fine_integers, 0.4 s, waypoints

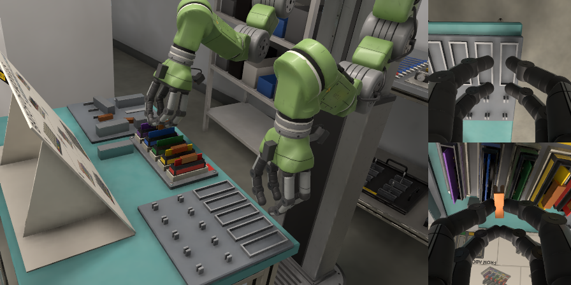R 512 -32 96, 35 5 -94, -18 98 -1, 4, tips 19 -10 145, 18 10 145, -18 4 145, -18 -5 145. L 453 328 96, 0 0 -100, 2 100 0, 13, tips 19 14 146, 18 -15 146, -18 -15 146, -18 15 146. Base. Camera 890 718 542, -51 -70 -51, -84 54 10
51158,-3216,9570,-2544,27691,310,395,1863,-992,14512,1842,1003,14534,-1842,435,14456,-1842,-468,14549,45287,32793,9563,341,31394,-37,1278,1857,1406,14622,1842,-1472,14645,-1842,-1458,14601,-1842,1484,14594,0,0,0

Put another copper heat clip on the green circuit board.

50906,-543,9084,13,27828,-32,0,1865,1609,12915,1842,-2796,11834,-1842,-3065,11756,-1842,3332,11649,45300,32858,9529,339,31391,-45,1285,1858,1413,14622,1842,-1479,14641,-1842,-1525,14607,-1842,1524,14593,-13,16,2
